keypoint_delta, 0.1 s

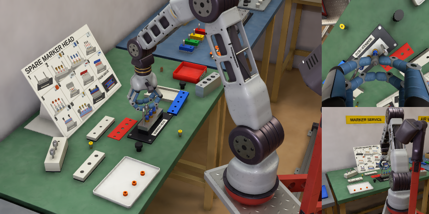R -63 981 1448, 2 100 1, -93 2 -36, 13, tips 18 -15 131, 18 14 131, -18 7 127, -18 -6 127. Base. Camera 1078, 0 56 83, 100 0 0

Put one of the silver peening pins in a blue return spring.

R500518499489499496512499505t500505498i500491496m500498499r500502499 B500500500
